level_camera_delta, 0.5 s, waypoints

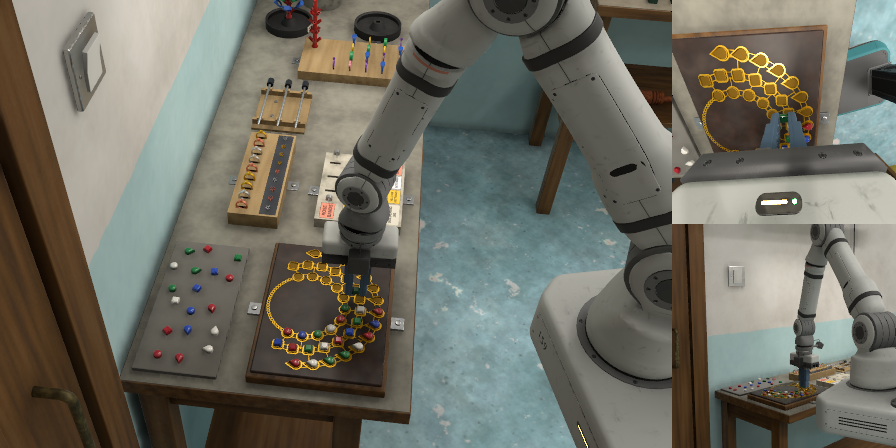R 64 939 805, -1 100 0, 100 1 -7, 11. Base. Camera 995, 2 70 71, 100 -3 0

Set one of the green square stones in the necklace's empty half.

R507504499500504499489 B500500500
